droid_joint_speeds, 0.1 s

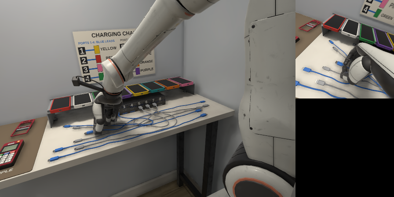R joints -24 0 124 -7 25 30, 534 258 -3, -11 33 -94, 99 -7 -14, 0, tips 24 56 154, 27 78 155, 9 61 105, -14 57 94, -30 55 85. Torso joints 310. Base. Camera -71 268 343, 87 -34 -36, -39 -92 -7

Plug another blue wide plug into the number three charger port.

[0.00, 0.00, 0.00, 0.00, 0.00, 0.00, 1.00, 0.000, 0.016, 0.001, -0.009, 0.041, 0.003, 0.000, 0.000, 0.000, 0.000, 0.000, 0.000, 0.000, 0.000, 0.000, 0.000, 0.000, 0.000, 0.00]
